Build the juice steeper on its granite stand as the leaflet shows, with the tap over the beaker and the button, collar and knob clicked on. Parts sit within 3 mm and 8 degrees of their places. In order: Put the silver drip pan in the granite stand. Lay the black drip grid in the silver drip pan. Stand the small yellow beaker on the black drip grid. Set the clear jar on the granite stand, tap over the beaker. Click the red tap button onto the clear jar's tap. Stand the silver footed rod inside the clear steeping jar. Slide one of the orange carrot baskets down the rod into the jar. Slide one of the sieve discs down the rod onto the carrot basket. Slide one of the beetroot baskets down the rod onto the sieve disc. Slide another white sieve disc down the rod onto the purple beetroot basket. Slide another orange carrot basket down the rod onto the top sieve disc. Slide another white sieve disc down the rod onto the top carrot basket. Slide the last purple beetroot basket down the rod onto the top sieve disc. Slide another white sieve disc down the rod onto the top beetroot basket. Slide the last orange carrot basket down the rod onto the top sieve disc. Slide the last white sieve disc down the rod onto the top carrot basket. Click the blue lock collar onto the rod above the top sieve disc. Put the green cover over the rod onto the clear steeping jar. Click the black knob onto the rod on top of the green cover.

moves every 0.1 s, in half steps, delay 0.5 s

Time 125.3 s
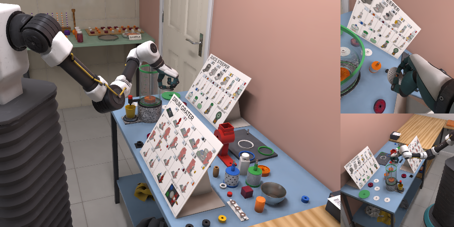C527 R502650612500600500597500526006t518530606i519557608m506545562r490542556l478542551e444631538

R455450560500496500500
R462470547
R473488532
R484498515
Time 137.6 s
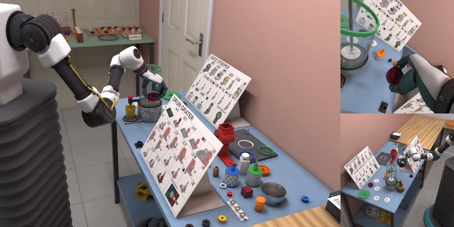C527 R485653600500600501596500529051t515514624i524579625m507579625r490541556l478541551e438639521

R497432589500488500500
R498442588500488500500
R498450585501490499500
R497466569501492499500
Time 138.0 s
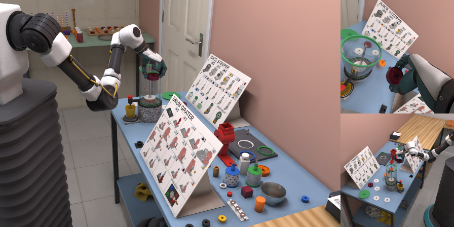C527 R484633612500600501594500533051t515514624i524579625m507579625r490543556l478542551e437634542

R498482549501494499500
R499494528
R498496510
hold
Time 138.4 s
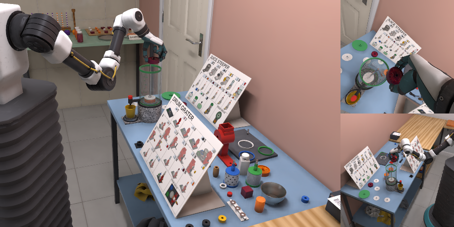C527 R483620631499600500591501541051t515514624i524579625m507579625r490543556l478542551e433623563

hold
hold
hold
hold
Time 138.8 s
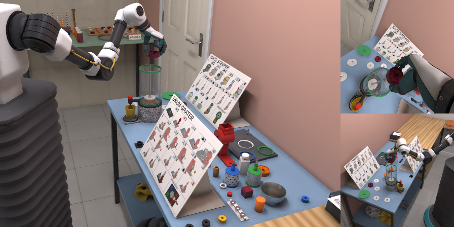C527 R483618641500600500590500544051t515514624i524579625m507579625r490543556l478542551e430615572

R497496497
R496496496
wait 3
R487508504
R479522507
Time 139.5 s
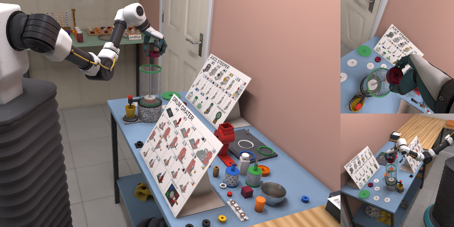C527 R483618640500600500590500544051t515514624i524579625m507579625r490543556l478542551e430616572

R474536505499498499500
R477542505
R486536503
R494528500
R499524499
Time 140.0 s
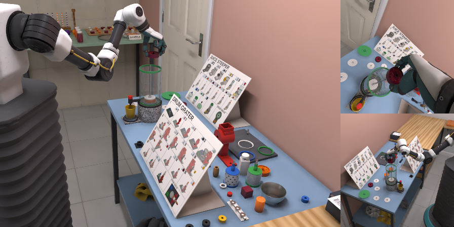C527 R482619641500600500590500544051t515514624i524579625m507579625r490543556l478542551e429616572

R499526499
R497528497
R496526499t500511499i500494500m500494499
R496518499t500504500i500498500m500498500
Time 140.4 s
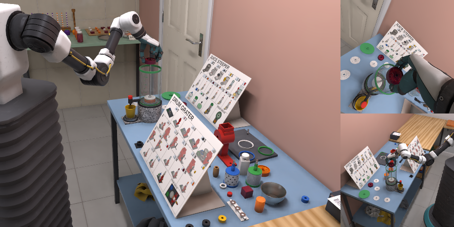C527 R479627642500600500590500544051t515514624i524579625m507579625r490543556l478542551e425620570

Rt500499500i500501500m500501500
Rt500497500i500503500m500503500
Rt500496500i500504500m500504500
Rt500497500
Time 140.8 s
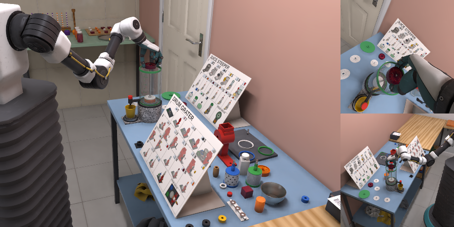C527 R479634642500600500590500544051t515513624i524579625m507579625r490543556l478542551e425623568

Rr500499502l500499501
Rr500498506l500499503
Rm500501500r500499504l500499503
Rr500497504l501498506
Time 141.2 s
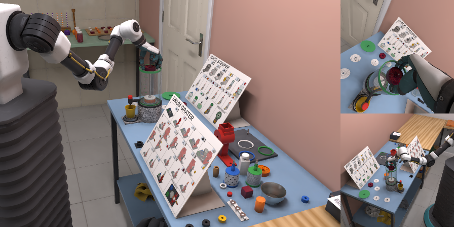C527 R479636642500600500590500545056t515511624i524582625m507582625r490543556l478542551e424624567

R497494500r500498504
R499476499l500500503
R497456497t500501500i500501500l500500502
R497448497r500500502
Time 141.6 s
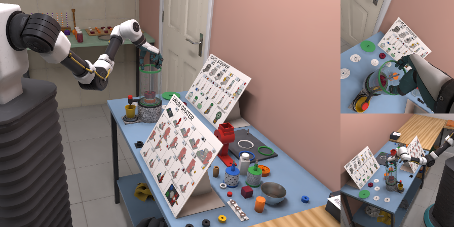C527 R479636642500600500590500545060t515509624i524584625m507584625r490541559l478541553e424624567

R496454499
R497470500r500501501
Rr500501501
hold
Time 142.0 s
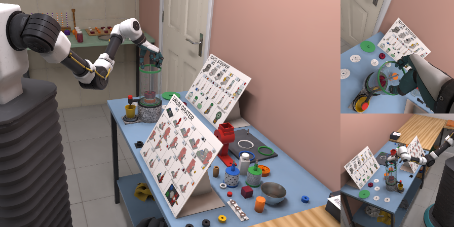C527 R479633642500600500590500544061t515508624i524584625m507585625r490539564l478539558e425623568

hold
Rt500499500i499501500m500499500
Rt500495501i498506501m499489498
Rt500487501i495514501m498468479
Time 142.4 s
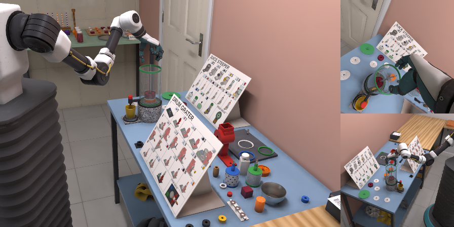C527 R479626642500600500590500544060t515509624i524585625m507585625r490540565l478539559e425620571

Rt500482499i494517499m499462461
Rt500485497i493513497m501474456
Rt500491498i496507498
Rm501499489
Rm500500496
hold
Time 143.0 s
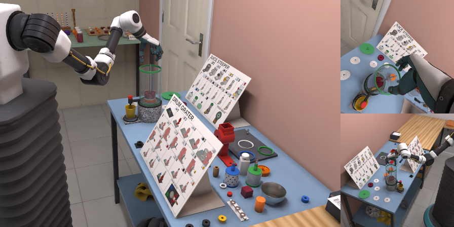C527 R479626642500600500590500544063t515503625i522592626m505570620r490540566l478539559e425620571

hold
hold
hold
hold
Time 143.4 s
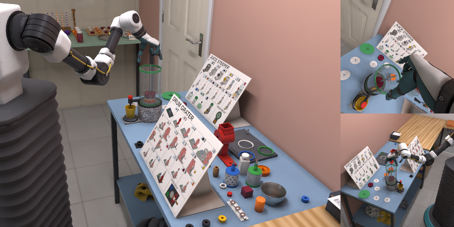C527 R479626642500600500590500544072t515488623i515606624m506544577r490540566l478539559e425620571

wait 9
B501500500
B506503503
B515507509
B526512514
B533516518
B537518520
B536518520
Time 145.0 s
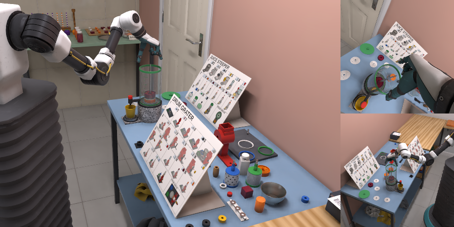C527 R479626642500600500590500545072t515488623i515606624m506544575r490540566l478539559e425620571

B532515517
B523511512
B512506506
hold
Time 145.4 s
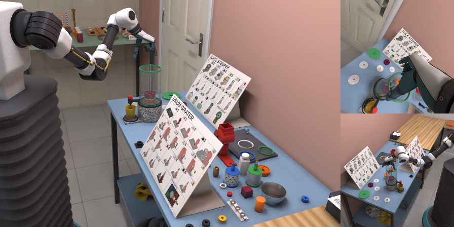C527 R471626659500600500588500548072t515488623i515606624m506544575r490540566l478539559e421620584

hold
hold
hold
hold
